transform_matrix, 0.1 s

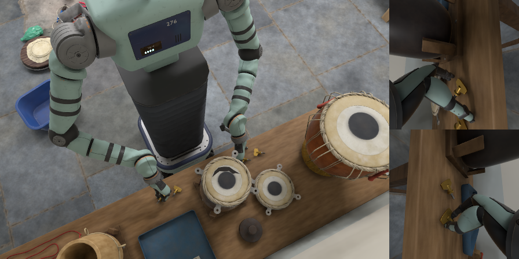R 433 -218 733, 28 -41 -87, 82 57 0, 2, tips 13 28 105, 13 48 106, 6 38 53. L 438 173 732, 29 40 -87, -81 58 0, 81, tips 12 11 103, 17 -86 105, 3 -89 105. Base. Camera 613 -148 1851, -33 15 -93, 44 90 0
right matrix: -0.494 0.825 0.275 0.433 0.717 0.565 -0.407 -0.218 -0.492 -0.003 -0.871 0.733; gripper: 0.002; thumb: 0.013 0.028 0.105; index: 0.013 0.048 0.106; middle: 0.006 0.038 0.053
left matrix: -0.506 -0.812 0.291 0.438 -0.707 0.584 0.400 0.173 -0.494 -0.003 -0.869 0.732; gripper: 0.081; thumb: 0.012 0.011 0.103; index: 0.017 -0.086 0.105; middle: 0.003 -0.089 0.105
base: 0.000 0.000 0.000

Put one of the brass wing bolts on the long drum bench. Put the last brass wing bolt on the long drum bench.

right matrix: -0.494 0.825 0.275 0.433 0.717 0.565 -0.407 -0.218 -0.491 -0.004 -0.871 0.732; gripper: 0.019; thumb: 0.013 0.013 0.107; index: 0.013 0.067 0.108; middle: 0.005 0.041 0.081
left matrix: -0.507 -0.812 0.291 0.438 -0.706 0.584 0.400 0.173 -0.494 -0.003 -0.869 0.732; index: 0.017 -0.089 0.103; middle: 0.003 -0.090 0.105
